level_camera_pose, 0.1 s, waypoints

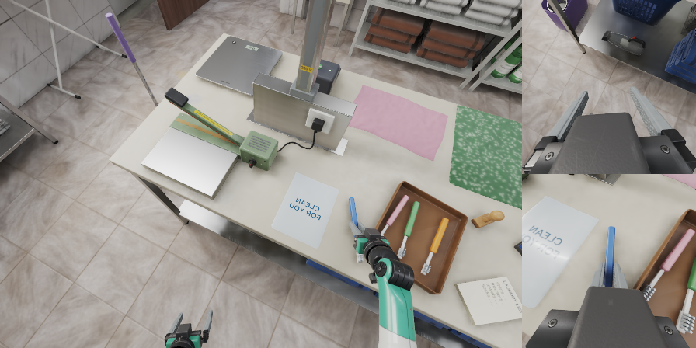R 310 765 213, 3 74 67, 100 0 -5, 15. L -202 853 -45, -4 88 48, 100 0 9, 80. Base. Camera 1688, 0 88 47, 100 0 0
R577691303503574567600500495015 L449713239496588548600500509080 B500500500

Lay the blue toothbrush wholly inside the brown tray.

R580684303503574567600500495001 B500500499
